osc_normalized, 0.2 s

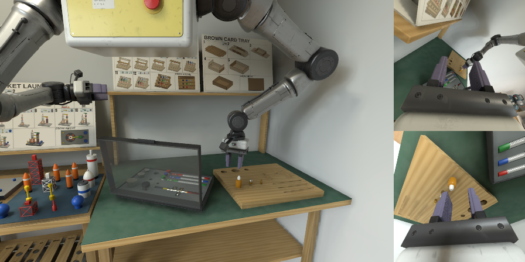R 194 -297 124, 0 0 -100, 34 94 0, 35. L 255 250 390, 47 -88 0, -76 -41 50, 47. Base. Camera -562 -199 422, 97 7 -22, 7 -100 2

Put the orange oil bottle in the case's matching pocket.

[-0.008, -0.097, -0.083, -0.001, 0.000, -0.006, 0.26, 0.000, 0.000, 0.000, 0.000, 0.000, 0.000, 0.01, 0.000, 0.000, 0.000]
